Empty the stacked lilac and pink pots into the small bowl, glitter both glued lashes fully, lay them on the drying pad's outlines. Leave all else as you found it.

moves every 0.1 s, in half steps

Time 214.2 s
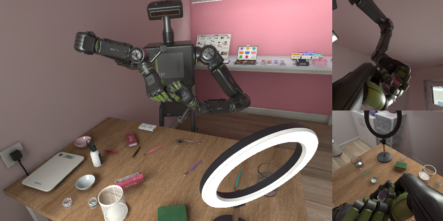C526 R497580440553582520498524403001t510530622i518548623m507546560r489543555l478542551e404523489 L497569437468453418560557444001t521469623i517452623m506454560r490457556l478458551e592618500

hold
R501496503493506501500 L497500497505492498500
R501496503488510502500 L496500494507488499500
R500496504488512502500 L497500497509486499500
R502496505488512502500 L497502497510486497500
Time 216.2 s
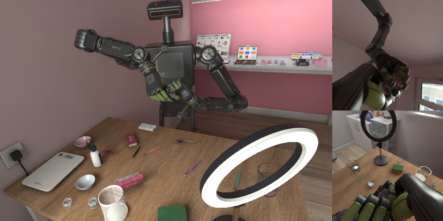C526 R497580439553584511492518402001t509530622i518547623m506546560r489543555l478542551e405521490 L497569436467465412559565452000t518468622i518453623m506455560r490457556l478458551e590621504

hold
hold
hold
R501496503493508501500t512541481i507468478 L496502498506492500500
R501496503490510503500e511480505 L499502497511488500500t502465483i507531479
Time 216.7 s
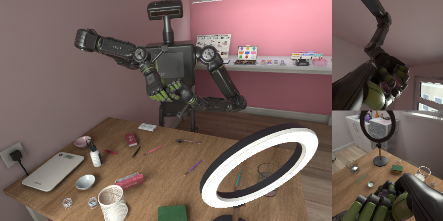C526 R497580439553584509490517402001t508530622i518547622m507546560r489543555l478542551e405520490 L497569435469466411560566454000t518467622i518454622m506455562r490457556l478458551e589622505

R501496503488512502500 L498500499511486500500t502464482i507532478
R499496502488512502500 L498500499511486500500t503465482
Li507531478
Rt517541481 L499500497504492500500
R502498501497506503500
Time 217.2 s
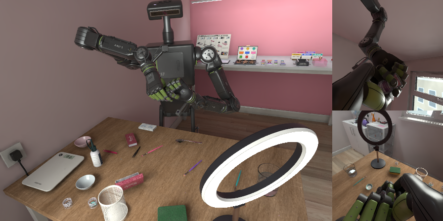C526 R497580439553584503487513402001t505530622i518546622m507546560r489543555l478542551e406518491 L497570435473471408562568461000t518465621i518455622m506455562r490457556l478458551e583628511

hold
Rt518541480
hold
hold
hold
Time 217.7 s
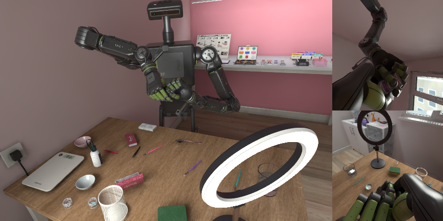C526 R497580439553585503486513402001t505530622i518546622m507546560r489543555l478542551e406518491 L498570435473471408562568461000t518465621i518455622m506455562r490457556l478458551e583628511

Rt519542480i507470479
R502498501497504501500 L498500499501496498500
R502498501504500502500 L496500500494502498500
R502498501509494504500 L496500500489506500500
R502498501512488503500 L497500503487510499500
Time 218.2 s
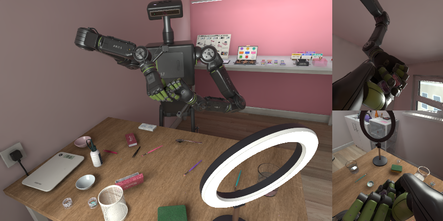C526 R497580440552585511492518402001t509530622i518546622m507545559r489543555l478542551e406519490 L497569435468466412560565453000t518465621i518455622m506455562r490457556l478458551e588623506

R502496501513488501500t512541481i507468478 L496502505486510498500e536458460
R500494500510494502500 L496502505490506498500
L498502506
Lt503465483i507533477
hold
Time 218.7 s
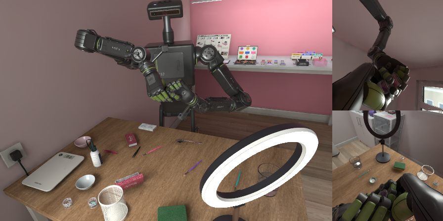C526 R497580440551584518496523403001t508530622i518547623m506545559r489543555l478542551e405521489 L497569435465462415558562448000t517464621i518454623m506455562r490457556l478458551e593617500

R500494500
hold
hold
Lt504466483i508535475
Lt501484493i504520489l501500500
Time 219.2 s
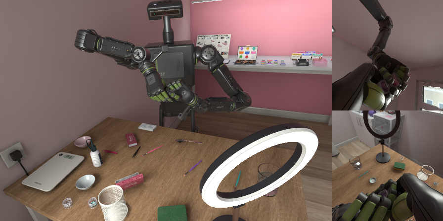C526 R497580440551584517496523403001t508530622i518547623m506545559r489543555l478542551e406521489 L497569435465462415558563448000t517464621i518454623m506455562r490457556l478458551e593617500

Lt497520501i498491502
Lt498520501i499492502
Lt498519500i499492501
Lt499509500i499492501
Lt499500500i498488502
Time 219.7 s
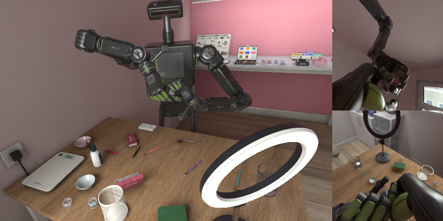C526 R497580440551584518496523403001t508530622i518547623m506545559r489543555l478542551e405521489 L497569435464462415558562448018t515485622i517448623m506455563r490457556l479458551e593617500

Lt500495501i498488503
Lt501494501i499492503
Lt501495500
hold
hold
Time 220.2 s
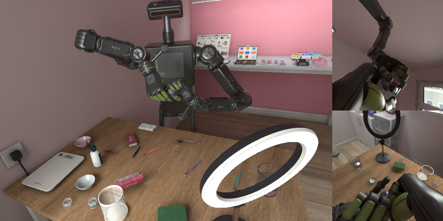C526 R497580440551584518496523403001t508530622i518547623m506545559r489543555l478542551e405521489 L497569435464462415558562448015t515478622i516442626m506455563r490457556l479458551e594616500

L497498512
L500498517499500502500
L502500522
L502502522497500501500
L500502515487500505500
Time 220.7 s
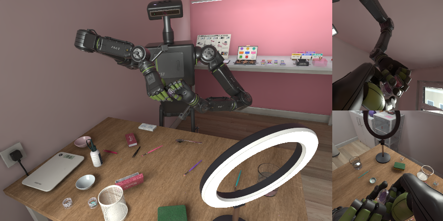C526 R497580440552584518496523403001t509530622i518547623m506545559r489543555l478542551e405521489 L498570438464460416558562446014t515478622i516441626m506455562r490457556l479458551e595617502

L498502510477500510500t500503501i501496500
L497502507474500511500t499505501i503494500
L497502507472502510500t499506501i504494500
L497500507469502511500t499505501i503495500
L494502509469502511500i503495500
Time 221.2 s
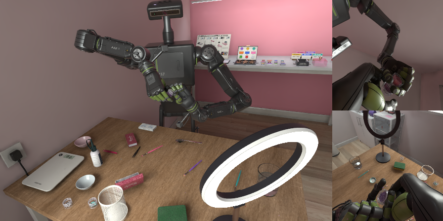C526 R497580440551584518496523403001t508530622i518547623m506545559r489543555l478542551e405521489 L499569439469437429551552432021t514484624i519440625m506455562r490457556l479458551e592616497

L492504510472502510500
L492504510472502510500
L493506508472502510500
L492506510473502508500
L494506510481500505500
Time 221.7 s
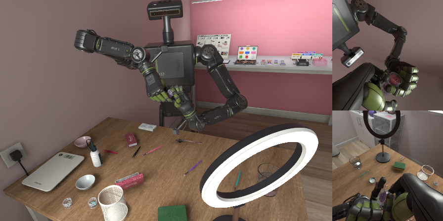C526 R497580440552584518496523403001t507530622i518547622m506545559r489543555l478542551e405521489 L499569440476419446546539420022t514485624i520441624m506455562r490457556l479458551e584616491

hold
L494504509
hold
hold
R504494500507492503500
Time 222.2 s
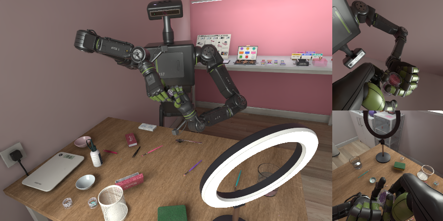C526 R497580440551584519497523403001t507530622i518547622m506545559r489543555l478542551e405521489 L499569440477418447546538420022t514485624i520440624m506455562r490457556l479458551e583616491

R504494500516484504500
R504494500520480504500
R506496502520478504500 L495502507
R506496502520480504500
R504494502521480502500
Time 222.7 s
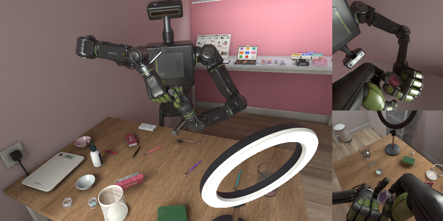C526 R497580441544580541514539409001t508530622i518547622m506545559r489543555l478542551e406528485 L499569440476418447546538420023t514485624i520439624m506455562r490457556l479458551e583616491

R504494502519478501500
R505496504518478503500
R503498503512486503500
hold
R501496503
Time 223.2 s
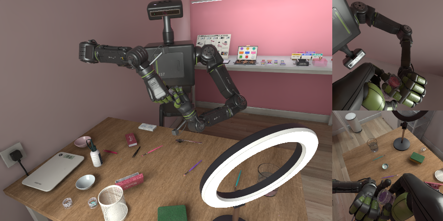C526 R497580442538575554525548416001t509530622i518547623m506545559r489543555l478542551e409532481 L499569441476418448546538420024t514485624i520438625m506455562r490457556l479458551e583616491

hold
hold
hold
L497498501500498500500
L498496499499496502500
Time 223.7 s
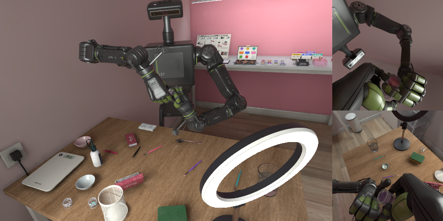C526 R497580441538575554525548416001t509530622i518547623m506545559r489543555l478542551e409532481 L499569440477418447547538420024t514485624i520437625m506455562r490457556l479458551e583616491

L498494499498494504500
hold
L497496501499498502500
L497496501500498500500
hold
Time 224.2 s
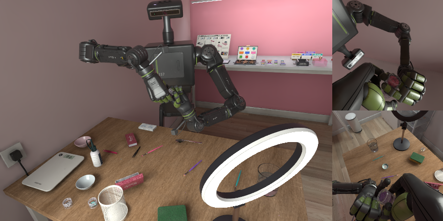C526 R497579441538575554525548416001t509530622i518547623m506545559r489543555l478542551e410532481 L499569440480418447549539422024t514485624i520436625m506455562r490457556l479458551e582617491

hold
Lt502488500i501508500
Lt502478500i500517493
Lt503476499i500517494
Lt503475497i500517493
Lt503471493i499516491
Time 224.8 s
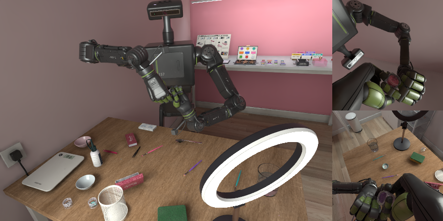C526 R497580441538575554525548416001t507530622i518546622m506545559r489543555l478542551e410532481 L499569440480418446549539422004t516471625i521447622m506455562r490457556l479458551e582617491

Lt503467489i498516491
Lt502465487
Lt502465486
Lt502465486
hold
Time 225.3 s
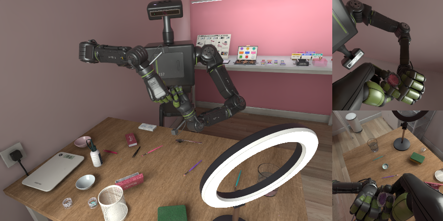C526 R497580442538575554526547416001t505530622i518545622m506546559r489543555l478542551e409532481 L499569440480418446549539422000t515466625i523447622m506453562r490457556l479458551e582617491

hold
hold
Rt516542481i506470479
hold
Lt501479493i497511495m500503512r500503510l500503509
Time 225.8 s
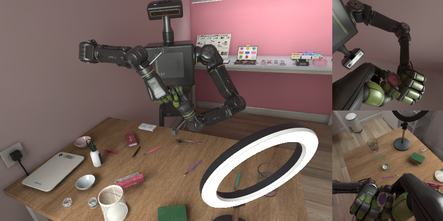C526 R497580442538575554526547416001t505530622i518545622m506546559r489543555l478542551e409532481 L499569440480418446549539422000t515465625i523447622m506453562r490457556l479458551e582617491

Lt503473489i496507497m500503509r500503508l500502507
L496498505t505459478i498521488m500502506r500501503l500501503
Lt506455474i502530481m500500501r500500497l501499498
Rt516542480 Li503532480m501500500
Lt504458476i504530481m500501500r500500497l501499498
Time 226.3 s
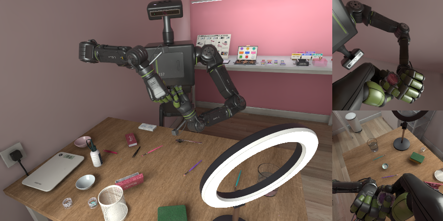C526 R497580442538575554525548416001t507529622i518546622m507545559r489543555l478542551e409532481 L499569439480418446549539422000t517464625i518445622m506454562r490460560l479460555e583617491

Lt504456475i504528484l500500498
hold
Lr500499498l500500498
hold
hold
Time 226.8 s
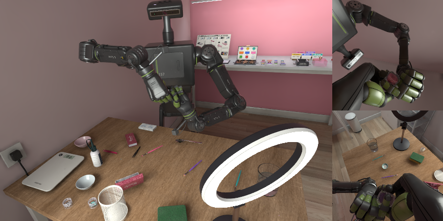C526 R497580442538576554525547416001t509529623i518546622m507545559r489543555l478542551e409532481 L499569439480418446549539422000t519464625i518446622m506453562r490459557l479460552e583617491

Li505527483m500501501r500499499l500499499
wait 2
Lt502461480i504521488r499499499l500499499
Lt500468486i502515493m500501500
L491498505t499476491i501507497r500499499
Lt498481494i501503499r500499499
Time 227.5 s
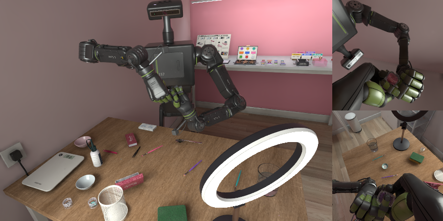C526 R497580442538576553525547415001t509529623i518546622m507545559r489543555l478542551e409532481 L499569439480418446549539422001t519465625i517445622m506453561r490457556l478458551e583617491

L491500507t497484495i500501500m500502501
Rt511541481i507469478 L493498508t499486496i499500500
Lt500487497i499499501
Lt501488497i500499500r500500501
Lt501489497i500499500m500501502r500501501l501501501
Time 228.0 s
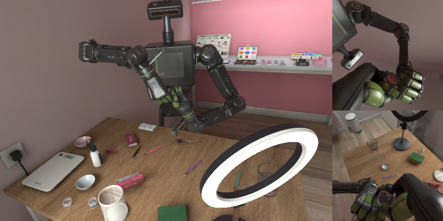C526 R497580442538575554525547416001t508529622i518545622m506546559r489543555l478542551e409532481 L499569439480418446549539422004t516466625i516441624m506454562r490457555l478458550e582617491

Lt501489497i500499500m500501503r500501502l501501502
Lt501490497i500499500m500502503r500501502
Li500499500m500502504l500501502
Lt501491498r500501502
Lt502480493i501511496m500501504l500501502
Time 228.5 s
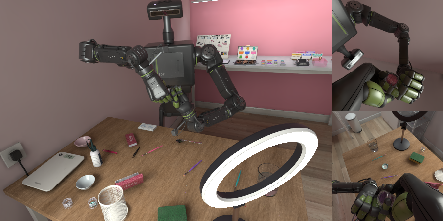C526 R497580442538575554525547416001t508529622i518545622m506546559r489543555l478542551e409532481 L499569439480418446549539422004t516467625i516440624m506456563r490458558l478460553e582617491

Lt504465485i504524489l501500501
Lt506454474i507533480m500500502r500499499l501499499
Li507532481m500499501r500499498
Li506530482l500499498
Lt504457476i506528483m501501502r500499498
